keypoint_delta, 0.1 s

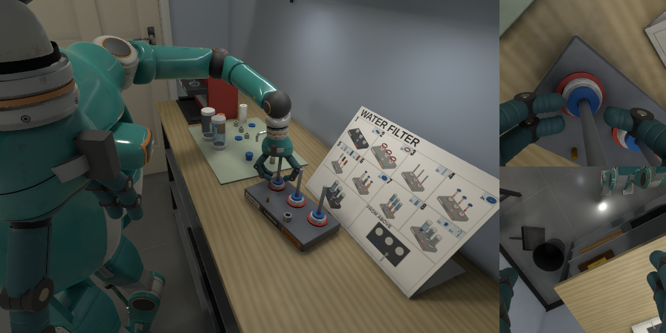R -132 221 163, 0 100 0, 4 0 100, 126, tips 0 -75 146, 12 74 147, -12 74 147. L 107 509 692, 10 99 -4, 94 -10 -34, 34, tips 0 27 130, 12 -24 131, -12 -23 131. Base. Camera 571, 3 56 83, 100 -5 0

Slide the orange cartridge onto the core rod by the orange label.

R500500500 L500500500504499498495500501t500499500i500499500m500498500
